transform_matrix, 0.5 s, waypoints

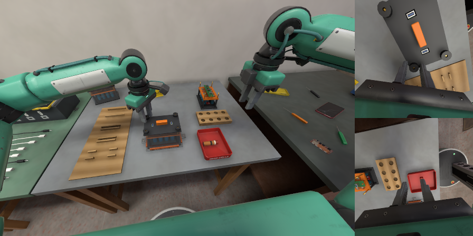R 429 -298 204, 0 0 -100, -100 0 0, 31. L 501 62 115, 0 0 -100, -83 56 0, 30. Base. Head -8 45. Camera 135 -13 456, 70 -10 -71, -14 -99 0
right matrix: 0.005 -1.000 -0.004 0.429 -1.000 -0.005 -0.002 -0.298 0.002 0.004 -1.000 0.204; gripper: 0.031
left matrix: -0.558 -0.830 -0.003 0.501 -0.830 0.558 0.003 0.062 -0.001 0.004 -1.000 0.115; gripper: 0.030
base: 0.000 0.000 0.000
head: -0.144 0.779

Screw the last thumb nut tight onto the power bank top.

right matrix: 0.005 -1.000 -0.004 0.429 -1.000 -0.005 -0.003 -0.298 0.003 0.004 -1.000 0.204
left matrix: 0.572 -0.820 0.000 0.502 -0.820 -0.572 -0.002 0.062 0.001 0.001 -1.000 0.115
head: -0.142 0.779
